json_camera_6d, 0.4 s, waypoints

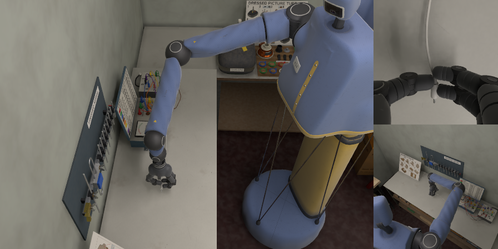R -121 296 1907, 3 64 77, 100 3 -6, 0, tips 0 -14 158, 15 4 159, -15 12 160. Base. Camera 2503, -2 -64 -77
{"arm": {"position": [-0.121, 0.296, 1.907], "rotation": [0.059, -0.768, 0.638, 0.998, 0.028, -0.058], "gripper": 0.000, "thumb": [0.000, -0.014, 0.158], "index": [0.015, 0.004, 0.159], "middle": [-0.015, 0.012, 0.160]}, "base": [0.000, 0.000, 0.000]}

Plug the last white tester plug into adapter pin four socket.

{"arm": {"position": [-0.125, 0.227, 1.873], "rotation": [0.396, -0.615, 0.681, 0.897, 0.102, -0.430], "gripper": 0.000, "thumb": [0.000, -0.001, 0.151], "index": [0.015, -0.006, 0.154], "middle": [-0.015, 0.000, 0.154]}, "base": [0.000, 0.000, 0.000]}
